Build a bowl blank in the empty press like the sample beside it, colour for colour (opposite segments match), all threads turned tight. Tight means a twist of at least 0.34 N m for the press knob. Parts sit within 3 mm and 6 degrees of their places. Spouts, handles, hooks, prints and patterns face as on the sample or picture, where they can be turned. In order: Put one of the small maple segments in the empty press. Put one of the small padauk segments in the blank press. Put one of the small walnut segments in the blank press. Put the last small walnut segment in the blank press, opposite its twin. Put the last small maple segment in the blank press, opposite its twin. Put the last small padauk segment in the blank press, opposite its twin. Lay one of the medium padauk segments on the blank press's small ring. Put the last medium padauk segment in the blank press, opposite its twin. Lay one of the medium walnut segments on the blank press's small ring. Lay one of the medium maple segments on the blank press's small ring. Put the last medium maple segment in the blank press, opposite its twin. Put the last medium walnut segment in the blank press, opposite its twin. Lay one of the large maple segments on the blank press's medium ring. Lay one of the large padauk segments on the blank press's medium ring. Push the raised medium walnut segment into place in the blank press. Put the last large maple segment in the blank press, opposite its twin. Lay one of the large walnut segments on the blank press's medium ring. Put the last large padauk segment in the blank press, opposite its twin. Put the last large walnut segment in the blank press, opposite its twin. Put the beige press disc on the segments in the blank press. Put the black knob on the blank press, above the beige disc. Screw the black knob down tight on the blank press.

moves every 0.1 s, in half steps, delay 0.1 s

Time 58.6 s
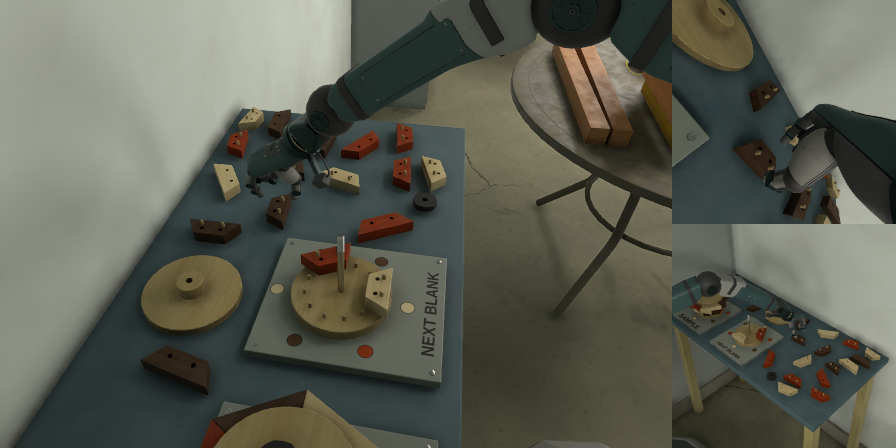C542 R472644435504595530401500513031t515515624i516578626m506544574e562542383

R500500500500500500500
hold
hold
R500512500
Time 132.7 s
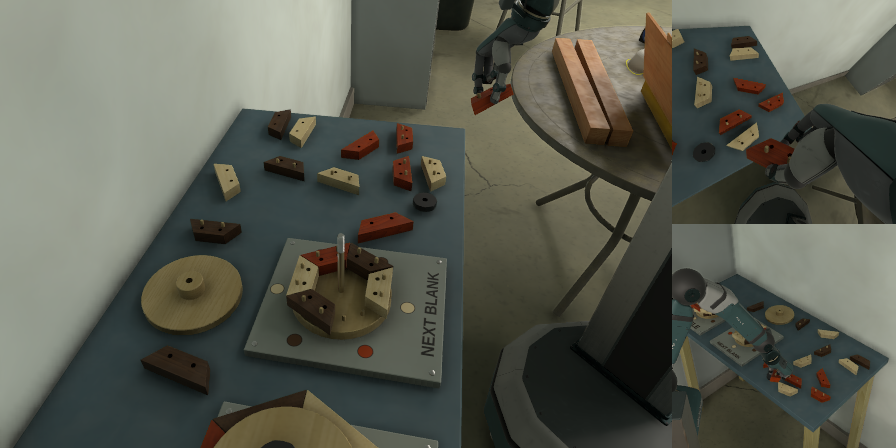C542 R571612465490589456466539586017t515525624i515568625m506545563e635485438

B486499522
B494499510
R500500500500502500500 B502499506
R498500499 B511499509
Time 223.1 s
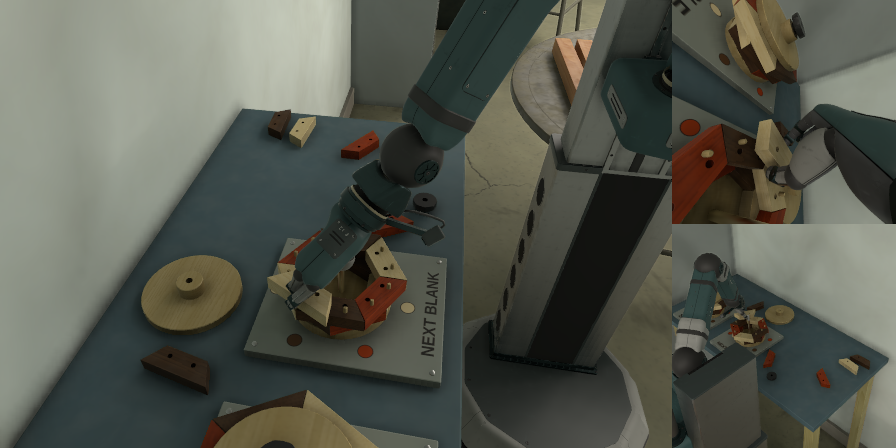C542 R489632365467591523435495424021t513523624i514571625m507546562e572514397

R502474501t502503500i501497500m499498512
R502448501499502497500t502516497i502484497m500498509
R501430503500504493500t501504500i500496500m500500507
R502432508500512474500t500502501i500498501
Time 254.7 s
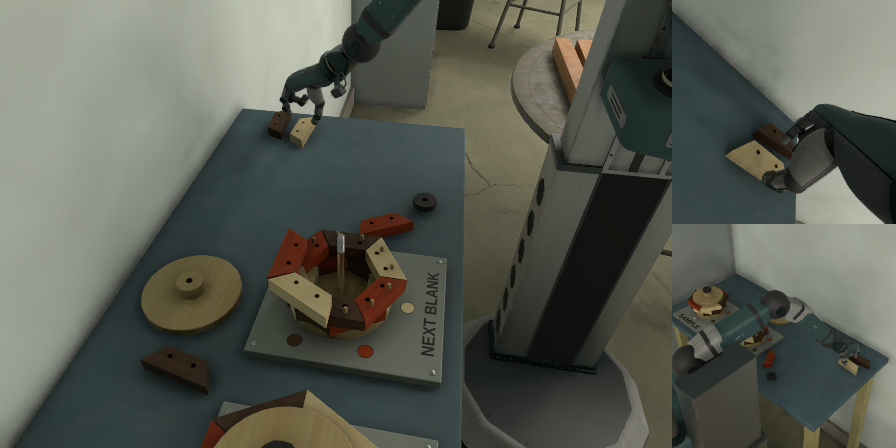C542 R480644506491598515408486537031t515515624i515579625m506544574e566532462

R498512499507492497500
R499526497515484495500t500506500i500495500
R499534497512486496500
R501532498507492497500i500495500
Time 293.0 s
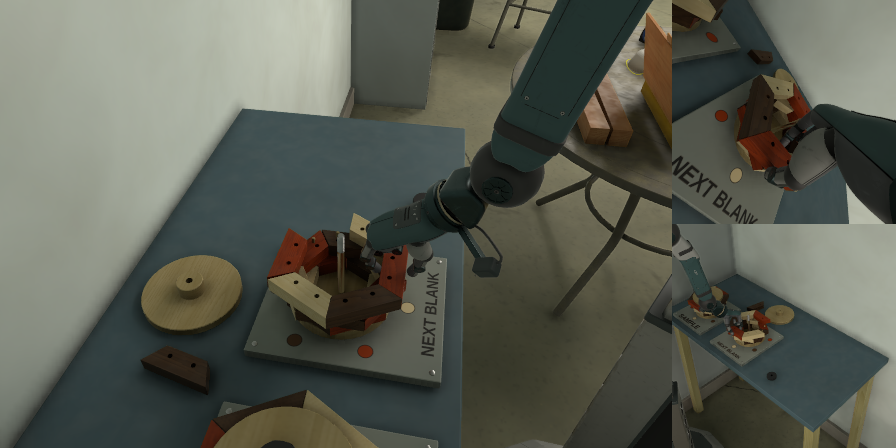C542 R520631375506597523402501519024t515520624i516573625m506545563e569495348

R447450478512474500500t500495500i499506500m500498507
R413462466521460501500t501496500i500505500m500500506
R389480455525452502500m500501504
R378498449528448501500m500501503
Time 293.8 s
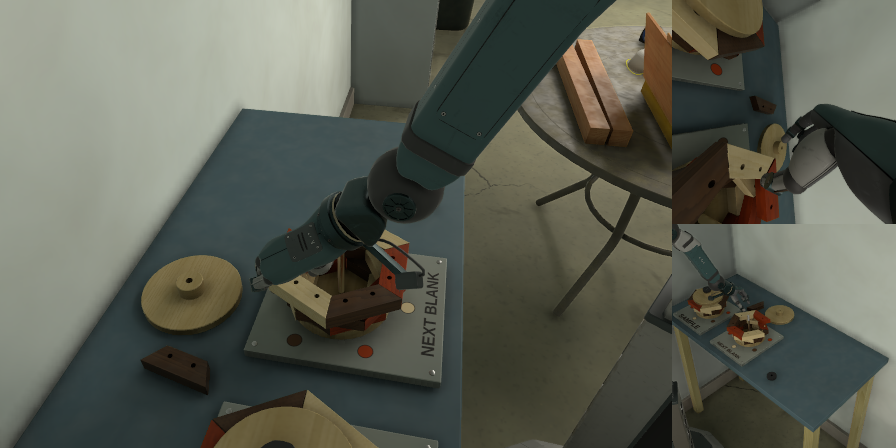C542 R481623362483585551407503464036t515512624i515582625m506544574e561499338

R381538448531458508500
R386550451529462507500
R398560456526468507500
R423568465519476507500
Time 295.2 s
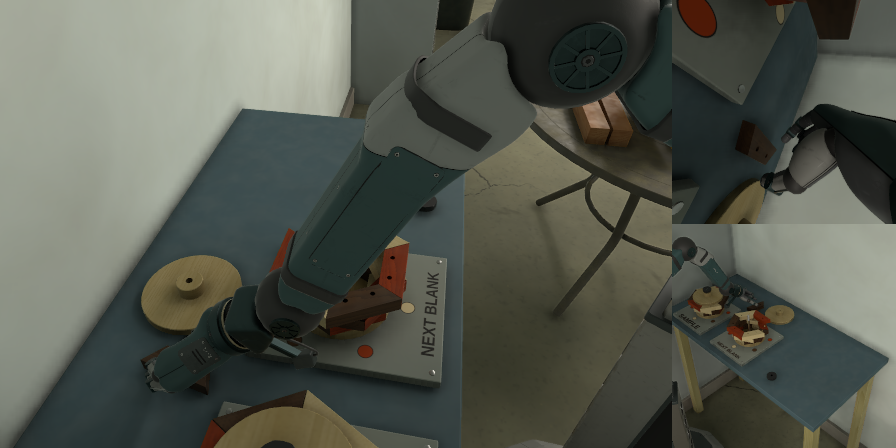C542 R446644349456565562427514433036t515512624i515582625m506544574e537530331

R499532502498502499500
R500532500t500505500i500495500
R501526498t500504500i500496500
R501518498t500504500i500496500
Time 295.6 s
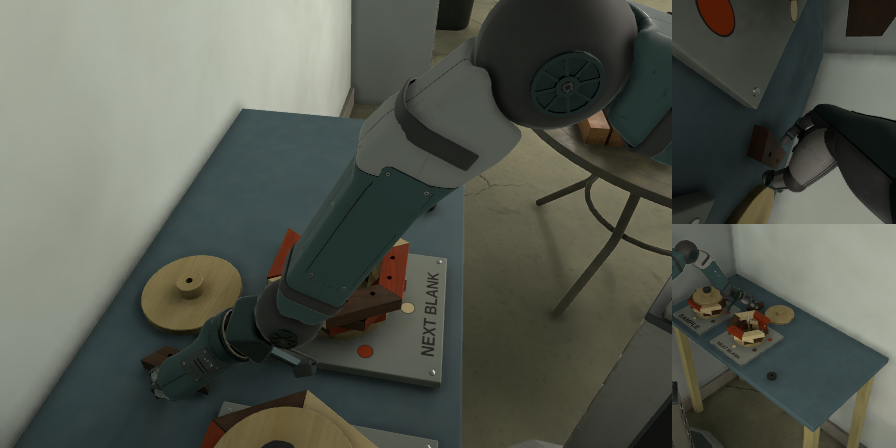C542 R446650349457566562426514434029t515517624i516577625m506544574e535535332

R500510500i500496500
R500504500t500504500i500497500
Rt500499500i500501500
R498500499t500501500i500499500m500500499
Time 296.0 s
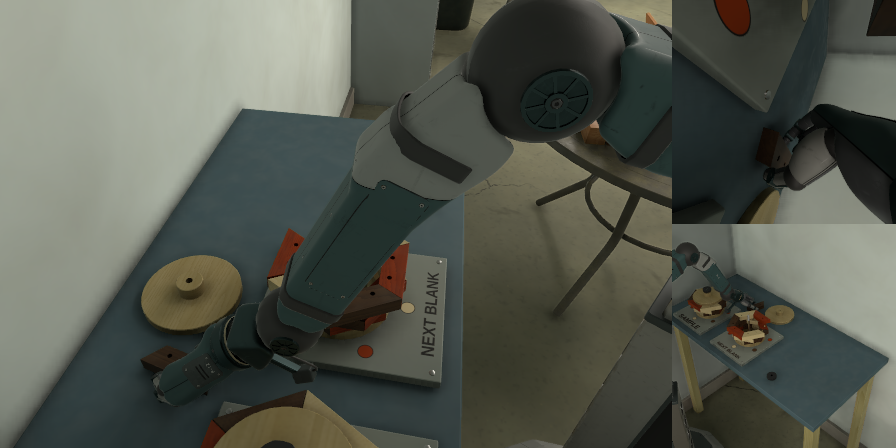C542 R445652349457566562426514434024t515519624i516573625m506544574e535537332

R493500500499500497500m500500498
R486498500494504494500t500503500i500498500m500500497
R483496504483514487500i500498500
R483496504472524477500
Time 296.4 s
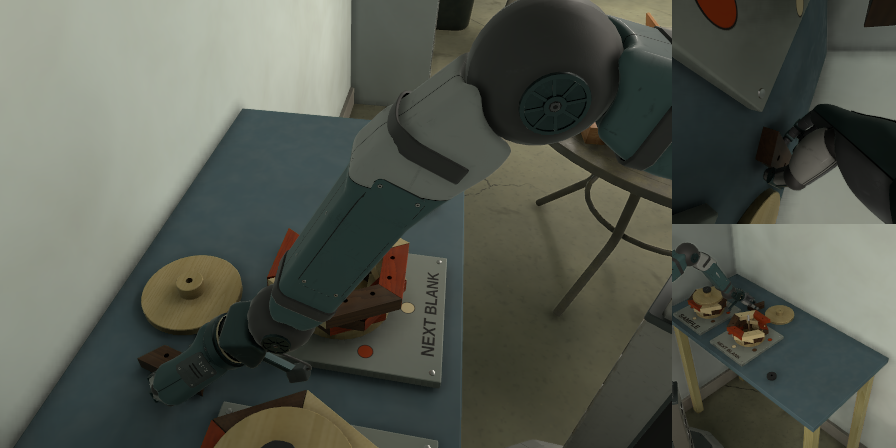C542 R444653349460569560425514435023t515520624i515573625m506544572e535538332

R485494505462536474500i500498500m500500499
R488494504458544473500t500503500i500497500
R490496505456552477500
R491496506458556480500
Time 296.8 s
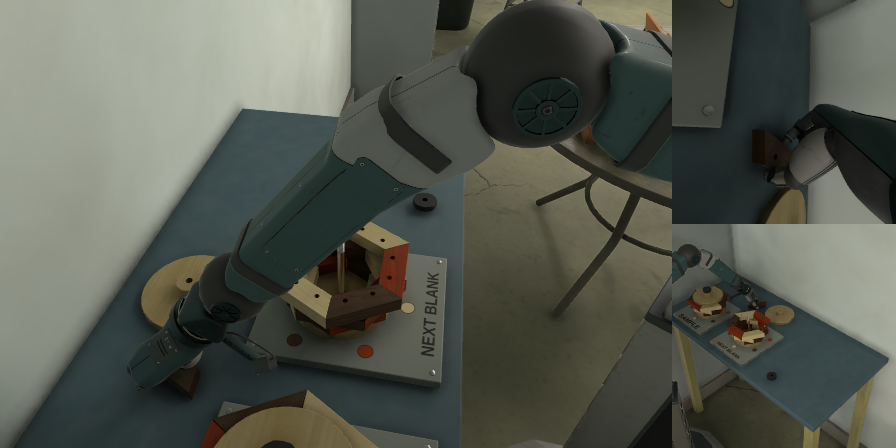C542 R442652349490589545412513454023t515520625i515572625m506544570e534539333

R493498507459560486500
R495498508461562490500
R497500508463564495500
R499500509464566501500
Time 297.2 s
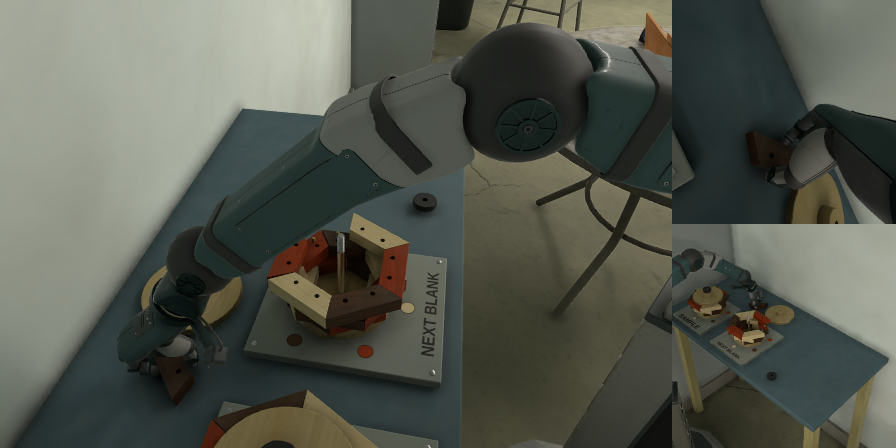C542 R442652350512598517401514491023t515521625i515572625m506544570e534544335

R501500510465566504500
R502500508465566506500
R505500508466564512500
R506500506466564516500
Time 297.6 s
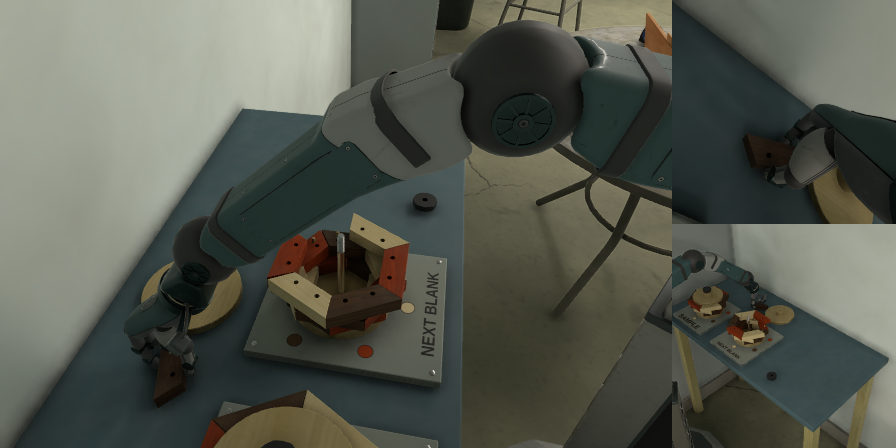C542 R442652350509599486407514534022t515521625i515572625m506544570e534544337

R507502507467562519500
R507502507470556521500
R507502504477540518500
R505502503484526514500i500498500
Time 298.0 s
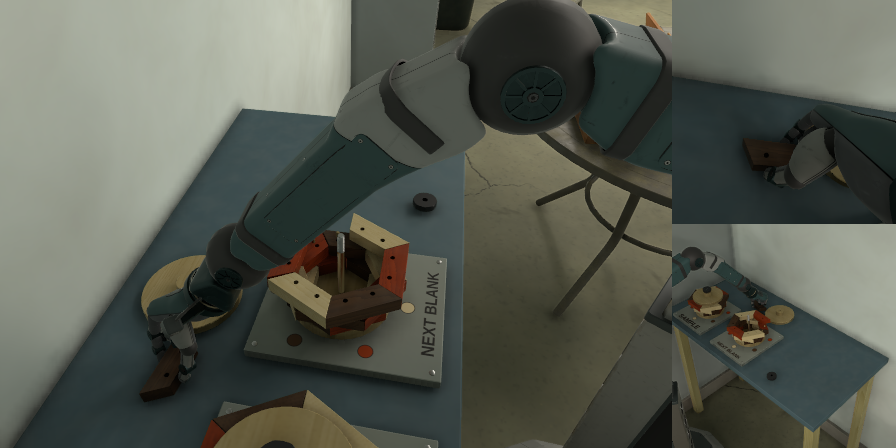C542 R442652350485592465427514567022t515521625i515572625m506544570e535540339

R502500501t500501500i500499500
Rt500499500i500501500
R498498499506490494500t500496500i500503500
R497500498513476487500t500494500i500505500
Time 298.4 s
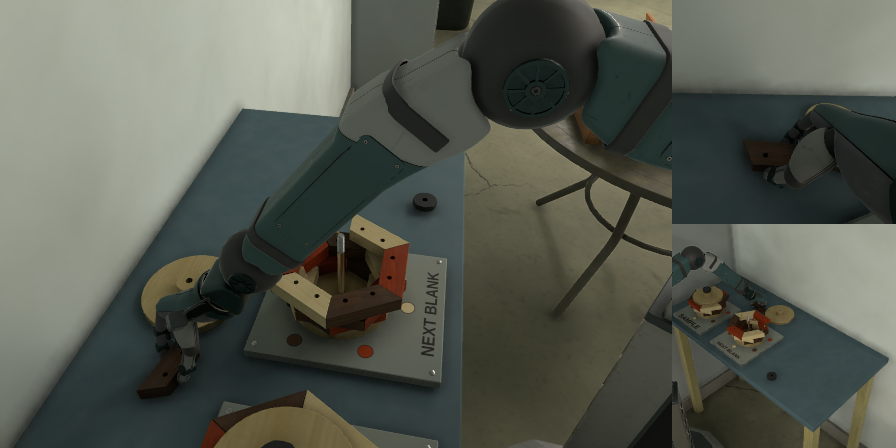C542 R442652350478590462431514571023t515520625i515572626m506544570e536539339

R493500496522462481500i500505500m500500502
R493498496526454481500m500500503
R495498497521460485500m500500503
R497500498515472491500i500501500
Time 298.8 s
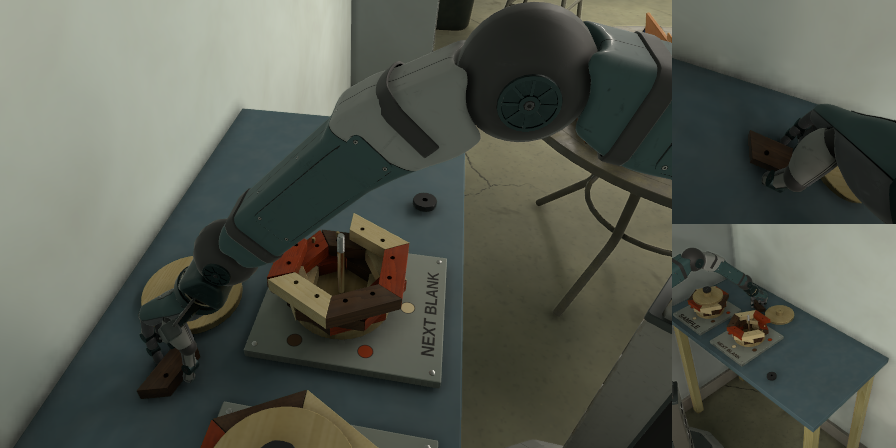C542 R442652350499596474416514552031t515515625i515578626m506543573e535541339

Rt501500500m500500501
R501500498
R501500498500500500500
hold
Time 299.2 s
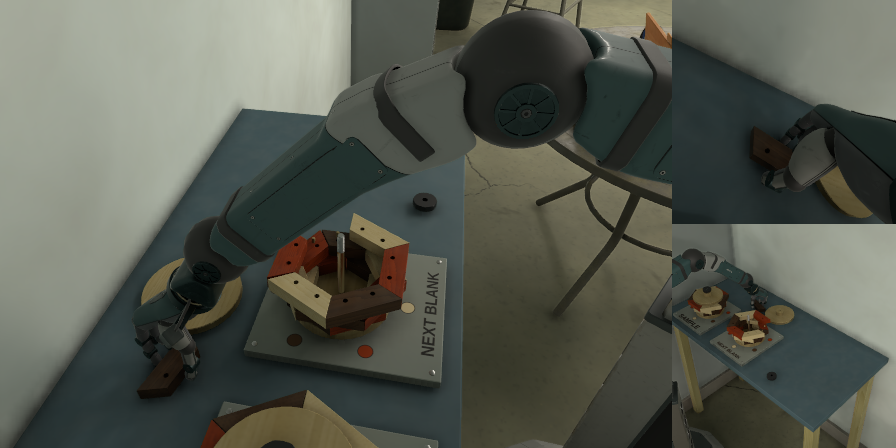C542 R442652350504598478412514545031t515515625i515578626m506543574e534543338

R500500500501500503500t500505500i500495500
R503500499506496513500
R507498497510492525500t500506500i500495500
R507498497509494520500t500505500i500494500
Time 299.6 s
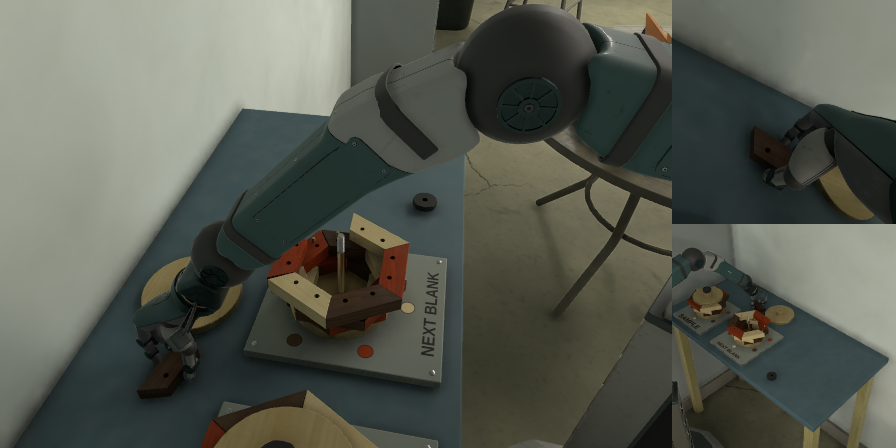C542 R442652350499598481410507544025t515519625i515574626m506543574e535542338

Rt500505500i500494500
R500500500t500505500i500494500
R500500500500500500500t500502499i500498499
Rt500504499i500497499m500500499
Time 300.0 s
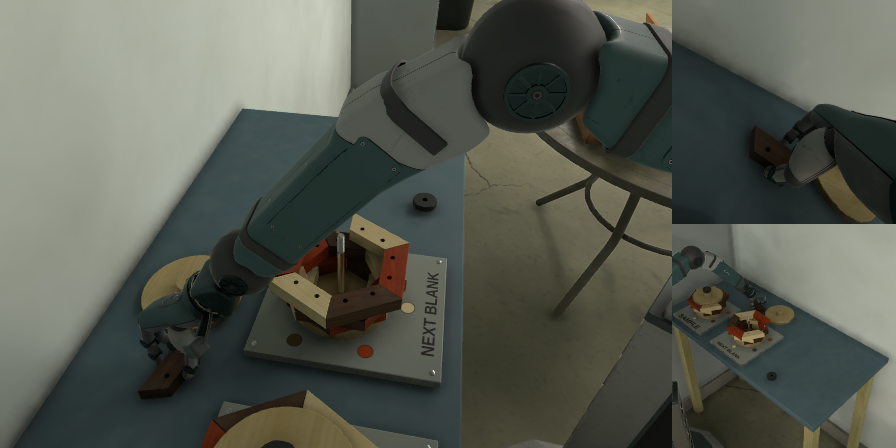C542 R442652350493598483409500542019t515522625i515569626m506543574e535539338

R500500500499502502500m500500498
R500500500495508504500t500503499m500500497
R502500501490516505500
R503500502481528512500
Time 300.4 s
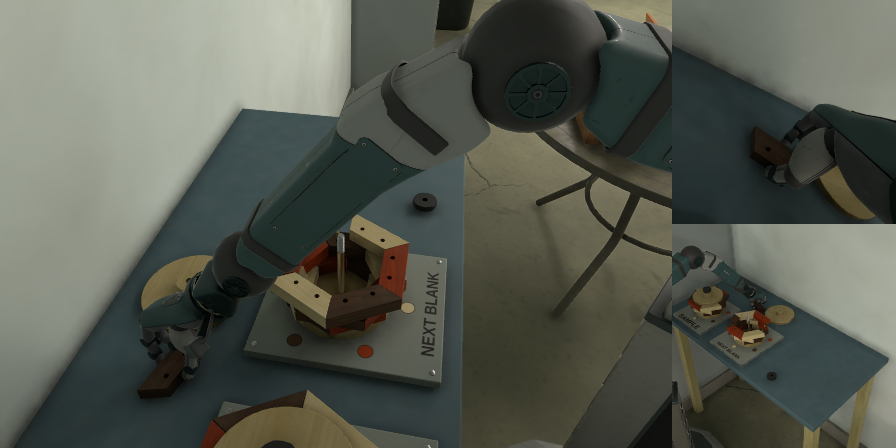C542 R442652350490598481411500545019t515523624i515570625m506544571e535539338

R507502504471538519500
R508502505468544525500
R507504504467540526500
R506504502475530524500
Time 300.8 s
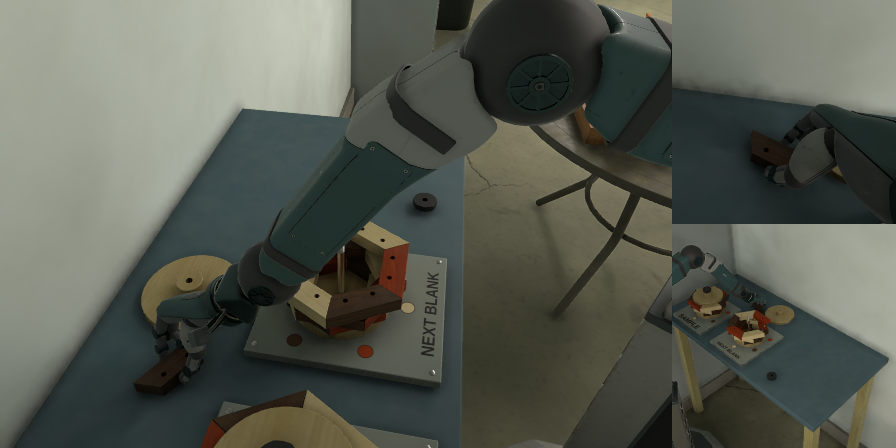C542 R443652350470590467426500568019t515523624i515570625m506544571e536538339

R504502500485518516500
R502500501493508507500
hold
hold
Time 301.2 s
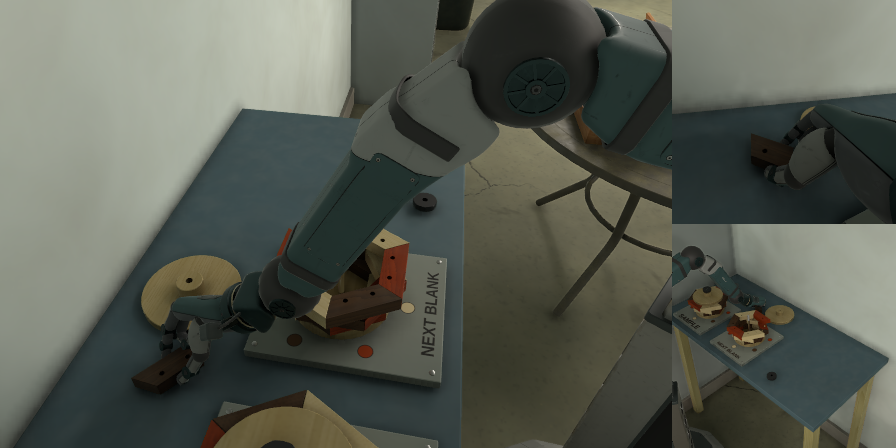C542 R443652350457582463435500576019t515523624i515570625m506544571e536539339

R501500498500500500500
Rt501505499i501495499
Rt501513498i502487497m500500499
Rt502522495i503478494m500500497
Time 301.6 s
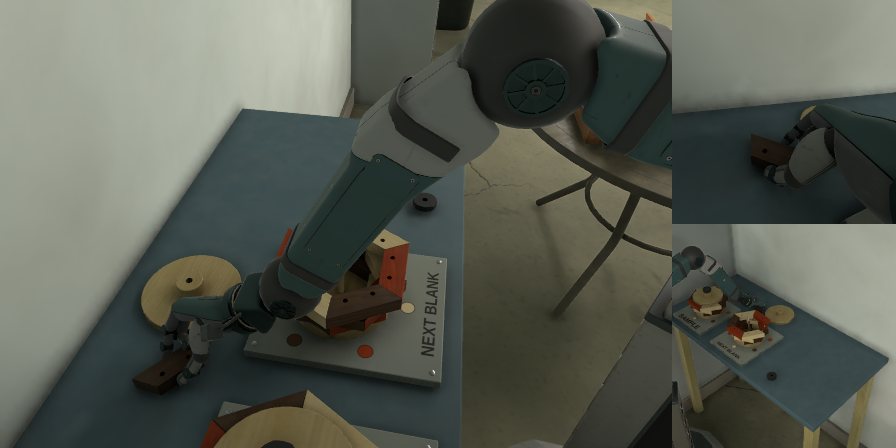C542 R443652350457582463435500576019t515523624i515569625m506544571e536539339

Rt502526492i503475491
R500496500m500500497
R500486500t502526492i504474491m500500497
R502472504m500500497
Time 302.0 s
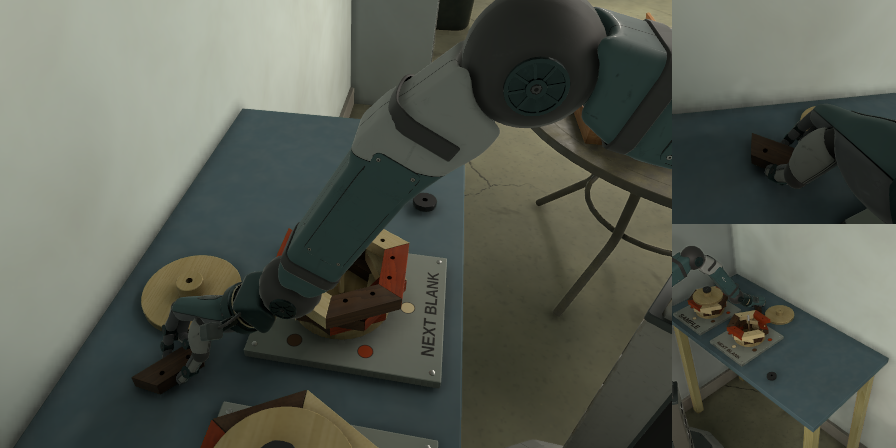C542 R443652350457582463435500576017t515524624i515568625m507544567e536539339

R510446511500502500500m500500497
R520422520500504500500
R540408535500508500500
R555410552500510500500m500501499
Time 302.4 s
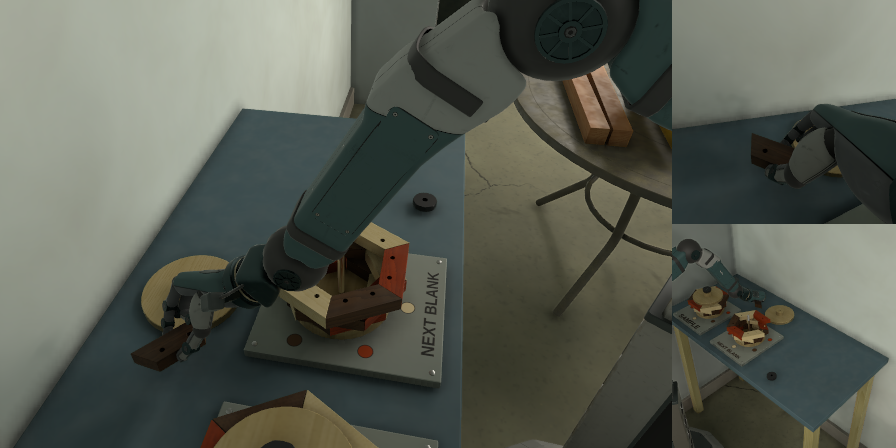C542 R446639353456582464436500577017t515524624i515568625m507544564e539530340

R570422566500514500500
R580438575500516500500
R586452581500518500500
R588464585501520498500
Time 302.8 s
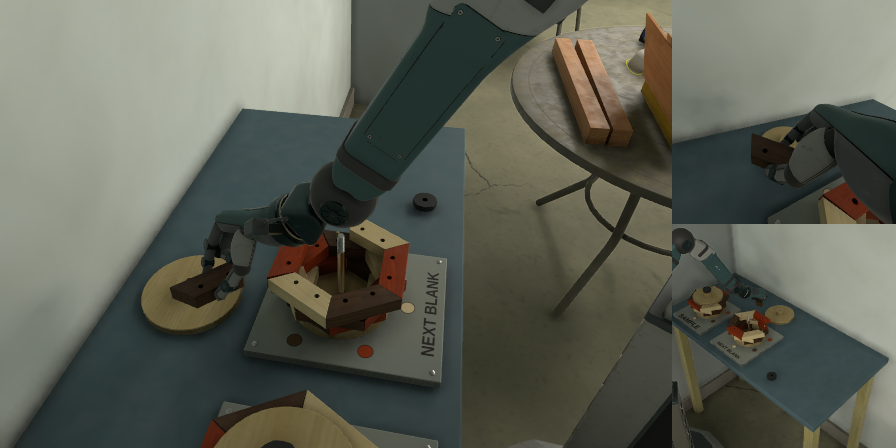C542 R459626365452582468443500582017t515524624i515568625m507545563e550512344

R592476587501520498500
R593486588501522498500
R592498587500522500500
R588506585500522500500
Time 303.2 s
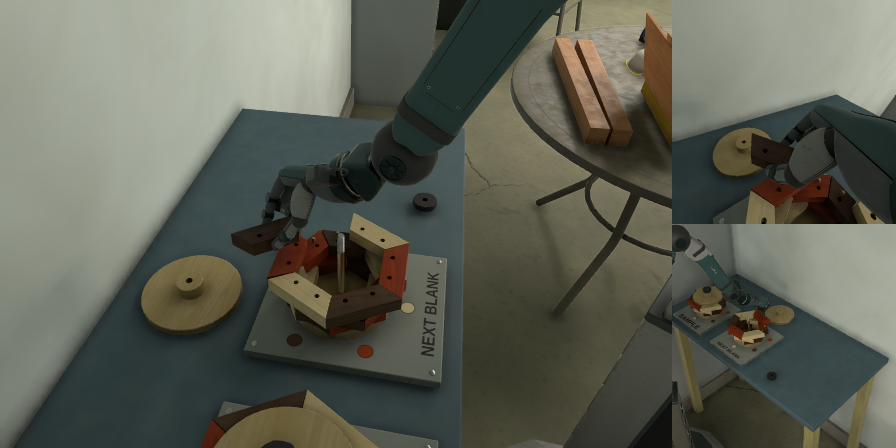C542 R479619385448582476458499591017t515524624i515568625m507545563e560504350

R574516573501520498500
R558522558501516498500
R539526536
R520522520500506500500
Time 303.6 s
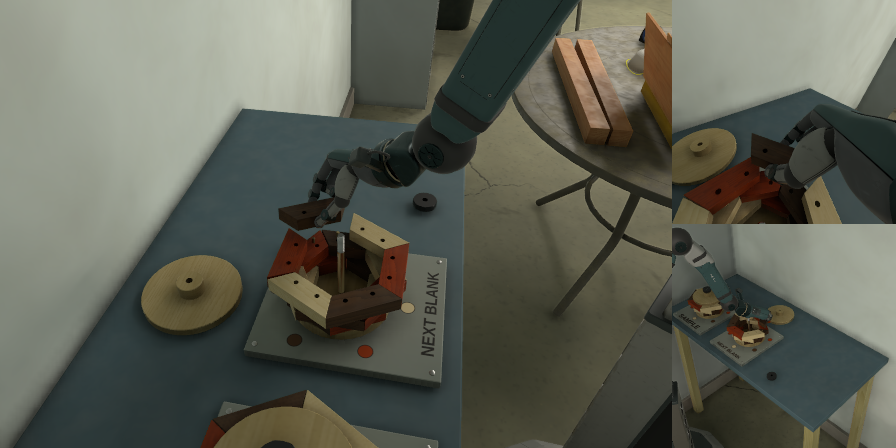C542 R493623398446582483469499595017t515524624i515568625m507545563e565503357

R509514508500502500500
hold
hold
hold
hold
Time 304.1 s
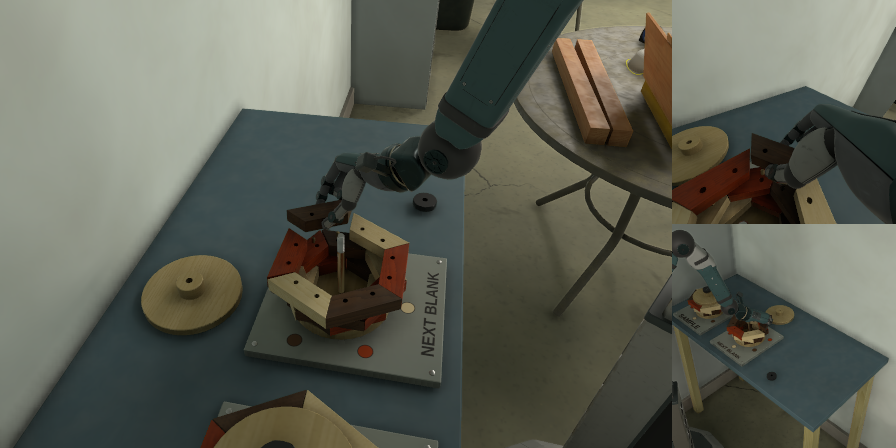C542 R495625400446582484471499596017t515524624i515568625m507545563e565505359

R501508498503498499500
R500516496
R500520493501498498500
R501516491500498500500
R502512494
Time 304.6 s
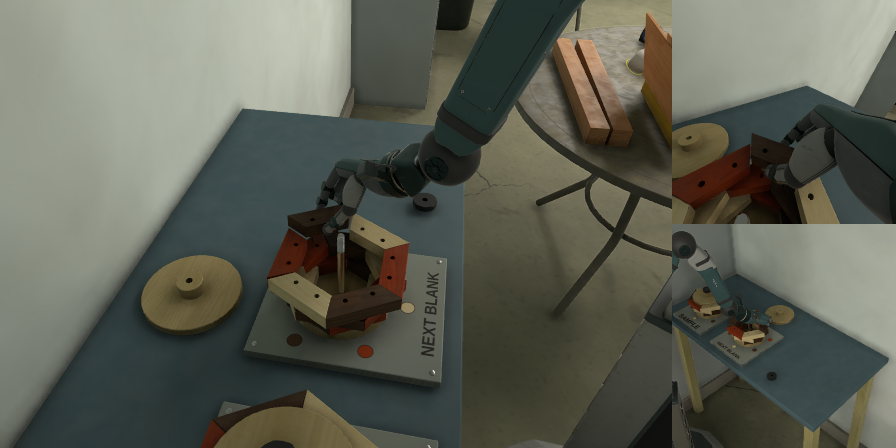C542 R495628399446583484470498595017t515524624i515568625m507545563e563507360

R502512497
R501514498
R501516498
R501514498503500502500
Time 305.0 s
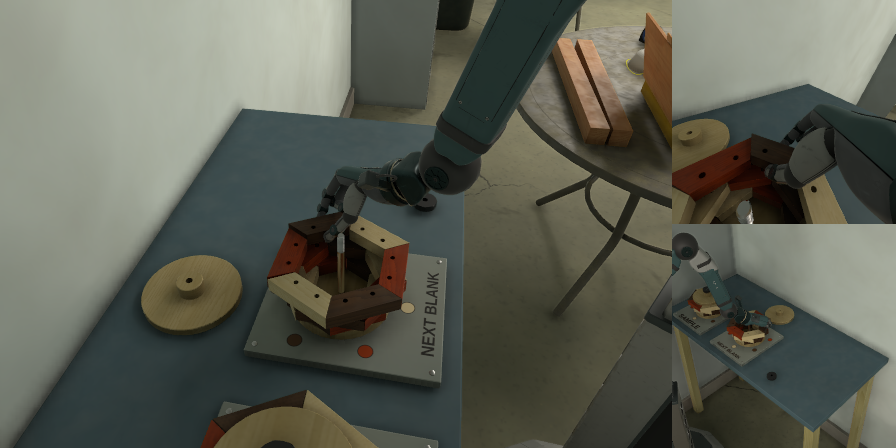C542 R495631398446583484469498595017t515524624i515568625m507545563e562508361

R504514498506498506500
hold
R501514498
R501512498t500526492
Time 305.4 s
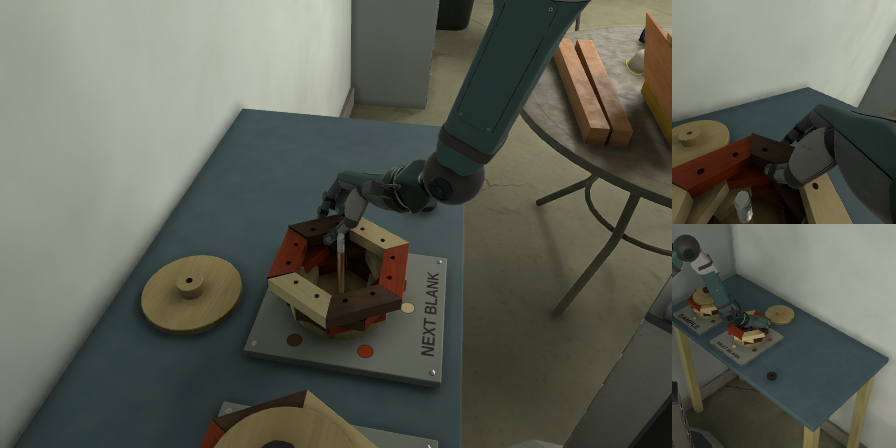C542 R496632398443581486469494595017t517525624i515568625m507545563e561510362

hold
Rt499519495i503480494
R501508498t500507499i501493499
R501506498t500499500i500501500
R500504500t500497500i500503500
R500500500t500495500i500504500
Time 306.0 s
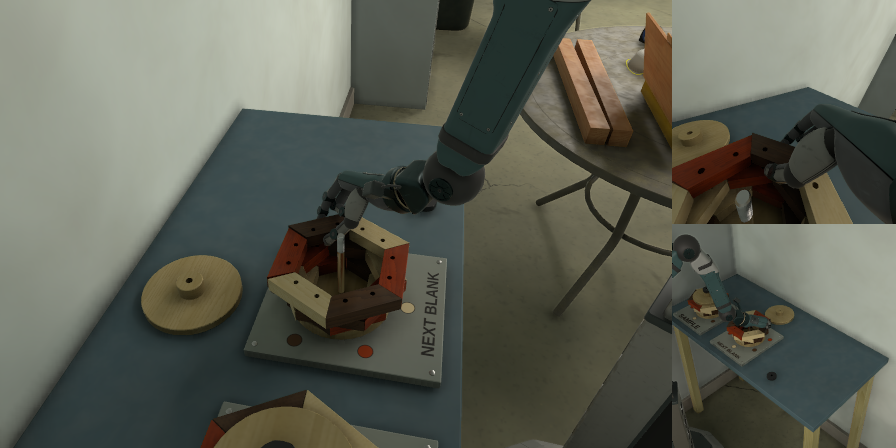C542 R496632398444581486469494595018t517524624i514570625m507545563e561510362

R500486500t499491500i500507500m500499505
R500470500t499504500i501495500m500499511
R501444498499498494500t499506500i501495500
R499426497497494486500t499506500i500494500
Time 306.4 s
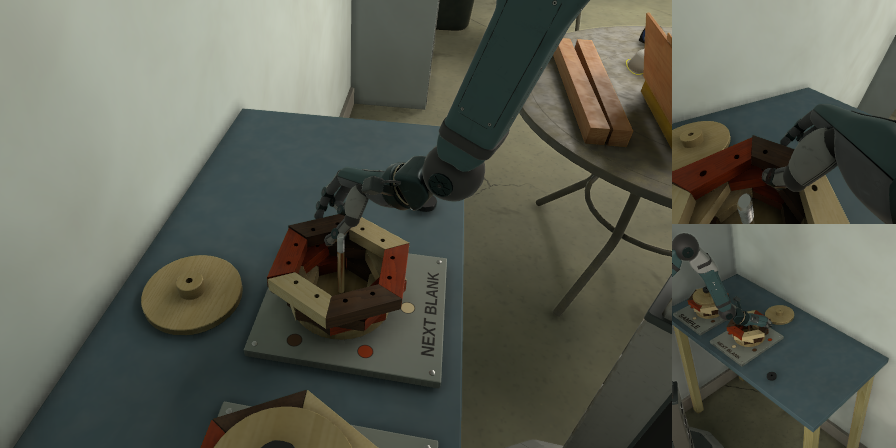C542 R495630398444582486468495595025t516519624i515574626m507543569e562508361

R499432494493486467500t500505500i500495500
R498456492487480449500t500504500i500495500
R496490491484476447500t500504500i500494500
R498520492484480454500t499504500i500494500
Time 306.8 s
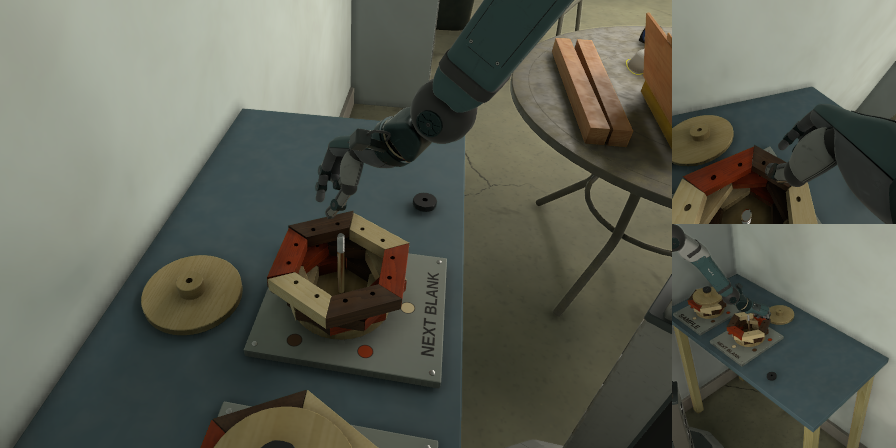C542 R496617396464591477460507592013t515527624i515566626m507543574e570497354

R499532494489486472500t500504500i501494500
R499530497494494487500t500504500i501494500
R501518498t500504500
Rt500504500i500497500
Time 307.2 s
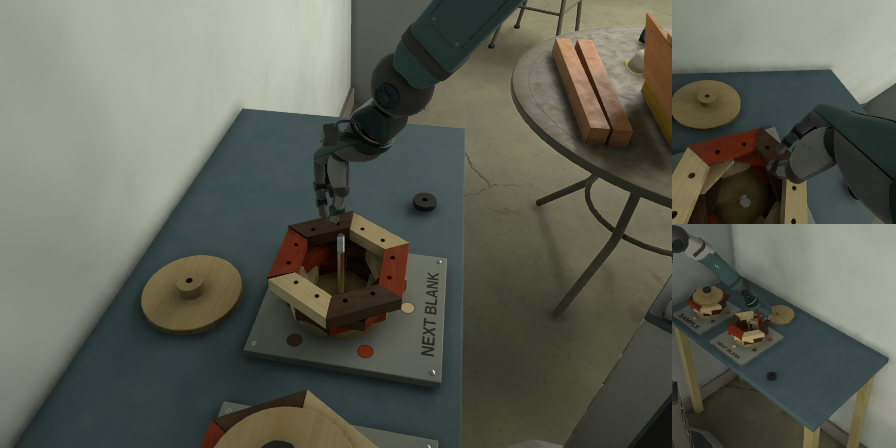C542 R497622395488594467455524586005t515531624i516559626m507544574e567501356

Rt500505500
Rt500505499i501494498
Rt500501500i500499500
R500510500t500501500i500501500
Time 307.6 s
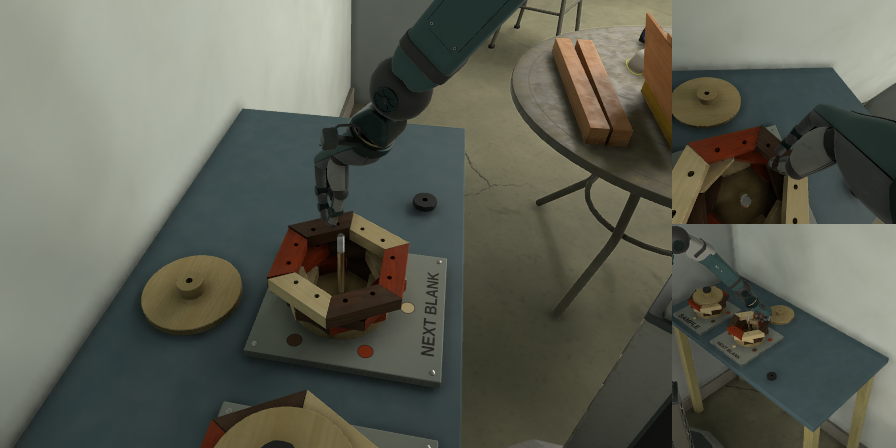C542 R497623395488594467455524586000t515537624i516555625m507544574e567501356

R502522501
R502526501
R500524500
R500522500
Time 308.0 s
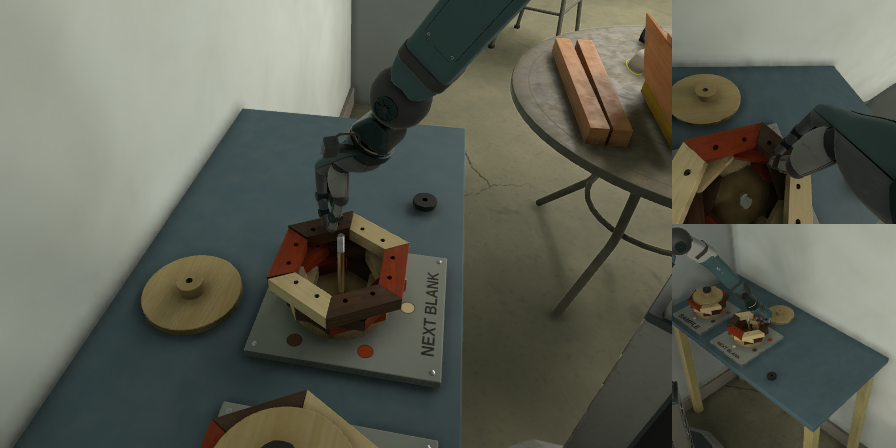C542 R497627395488594467455524586000t515538624i516556625m507544574e565503357

R502526497i499503501
R502524497i499506502
Ri498509503
Rt500501500i498512504
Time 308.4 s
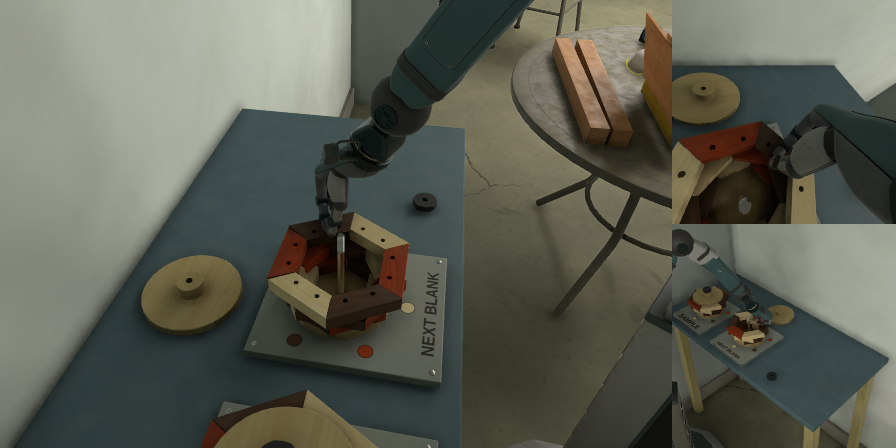C542 R497629395487594468455523586000t515537625i517549623m507544574e564505358

Ri498514505
R503514495t500506500i499507504
R502504494i499504503
R500492496t500504499
R499488502t501508498i500499500m500500498
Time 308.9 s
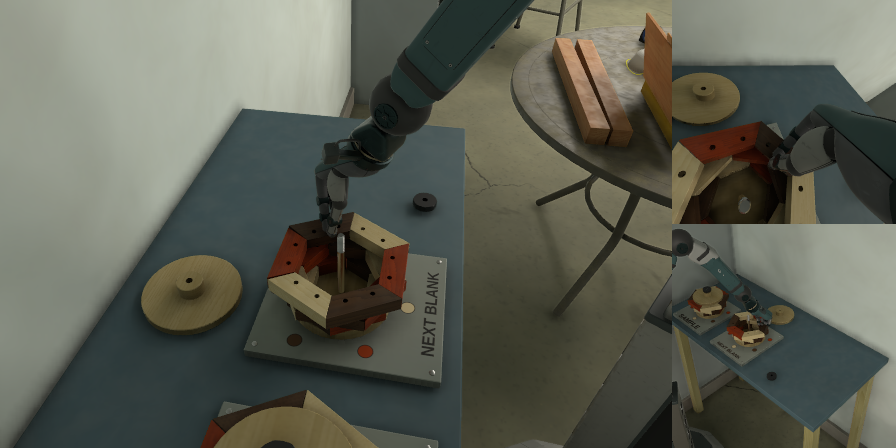C542 R497628395487594468455524586000t515537626i517549624m507544574e564504358

R497488508m500500497
R498496506t501508498i501495498m500500497
R499504502500500500500t500506498i500496499m500500497
R500508500m500500497
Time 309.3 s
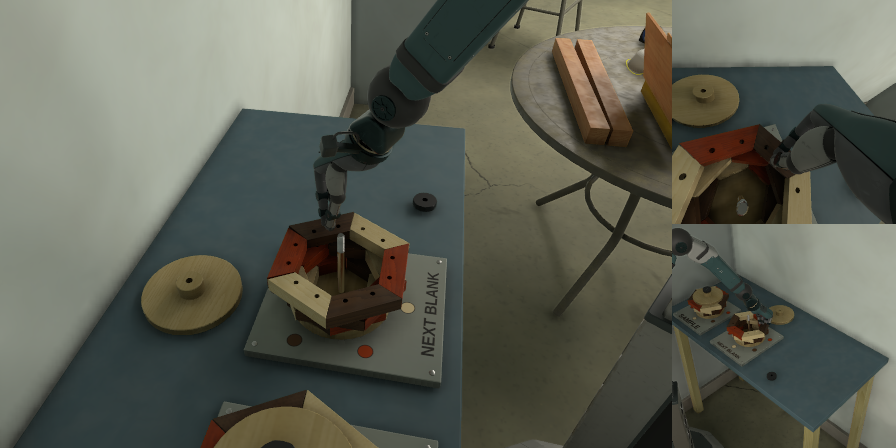C542 R496626396488594467455524586000t515540625i517551625m507544571e565503357

R501510503
R501514503
R500518500i501498499
Rt501505499i501500500m500500501
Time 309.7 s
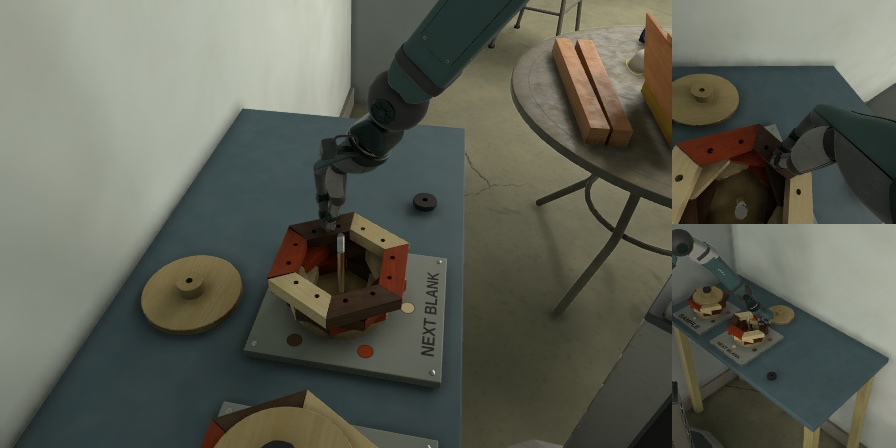C542 R496628397488594468455524586000t514539625i517549625m507544568e564504358

Rt501504499i500504501m500500503
Rt500504499m500500504
hold
Ri499506501m500500502
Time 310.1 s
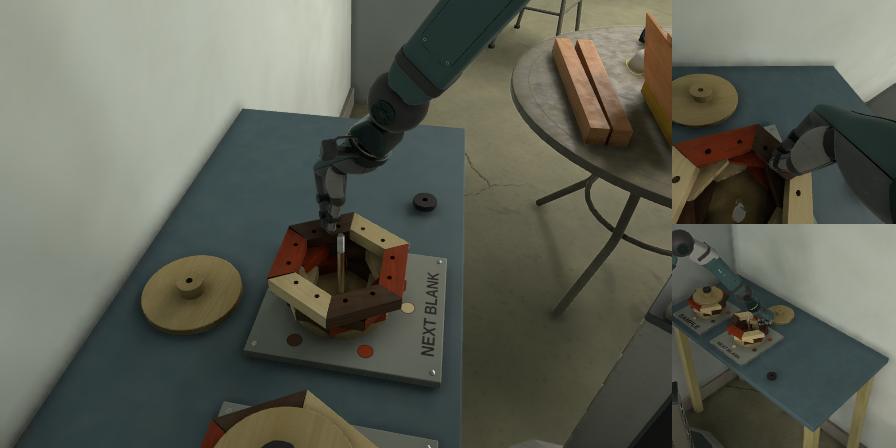C542 R496628397487594468455523586000t515536626i518547624m507544571e564505358

Rm500500502
hold
Rt500504498
R502514497
hold
Rt500507498i500505501
Ri500505501m500500499
Ri500505501m500500498
Ri500505501
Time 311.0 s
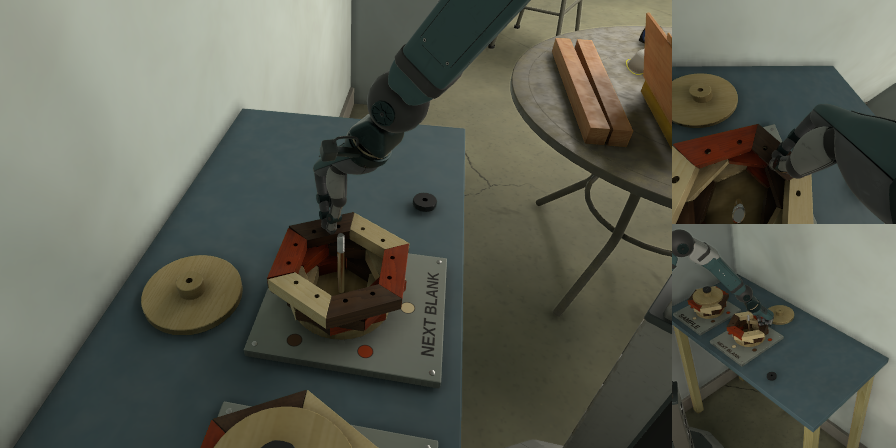C542 R496628397487594468455523586000t514536625i518546624m507544573e564505359

hold
Rt501506498i500506501m500500499
Ri500506501
Rt500506498i500506501
Ri500506501m500500499
Ri500506501
Ri500506501m500500499
Ri500506501m500500499
Ri500506501
Rt500505498i500507501
Ri500507501m500500499
R499512497i500507501
R498512499i500507501
R497512501i500507501m500500499
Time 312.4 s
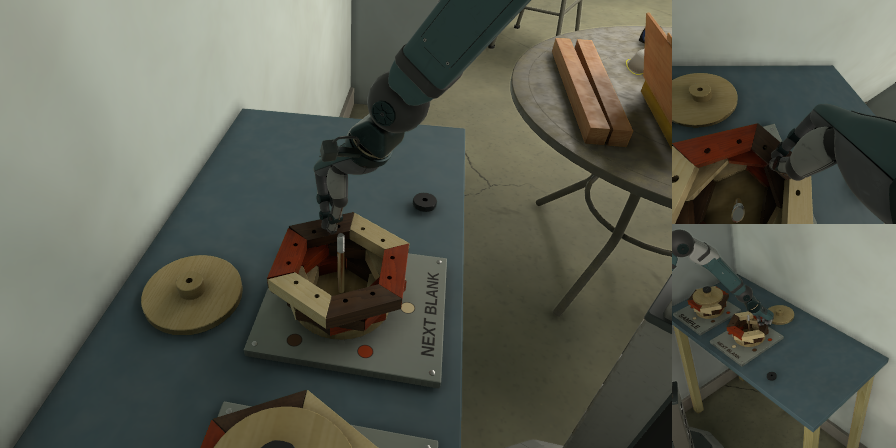C542 R496628397488594468455524586000t514535624i519546624m507544569e564505359

R497512501i500507501
R497512501i500508501
Rt500506498
Ri500509501
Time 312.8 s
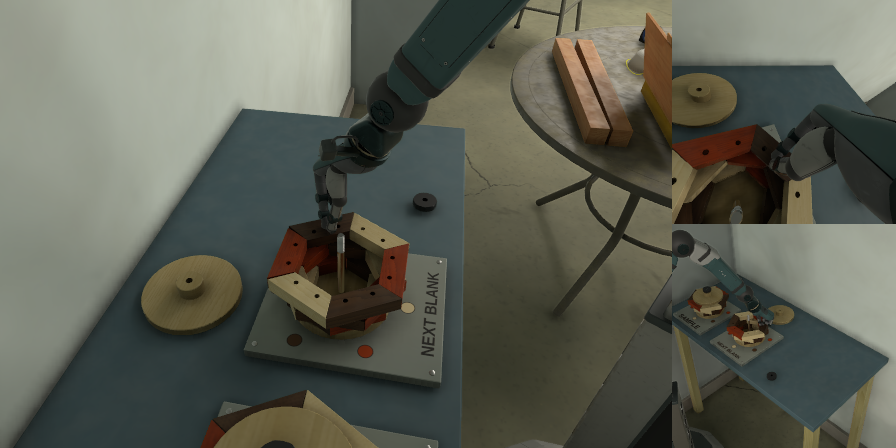C542 R496629398488594468455524586000t514535624i519545623m507544569e564505359

hold
R500510500500502500500t500504499
R500510500t500503499i500507503
hold
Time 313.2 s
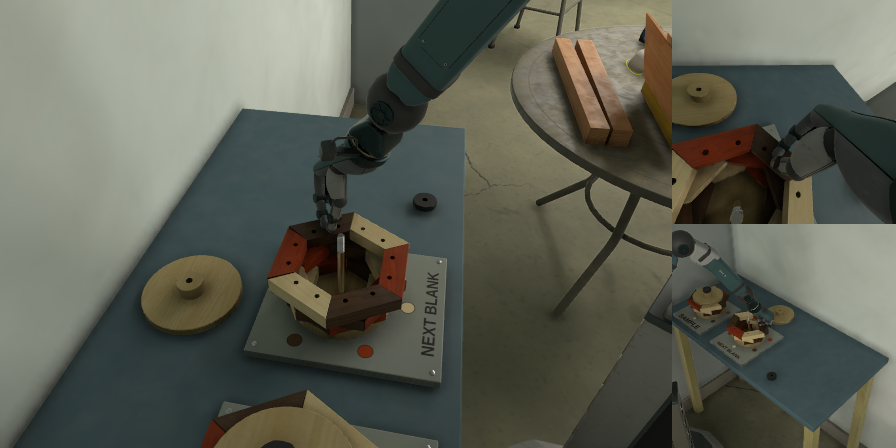C542 R496629398487594468456524586000t513537624i519547622m507544569e564505359

hold
hold
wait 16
R499510502
R498508503
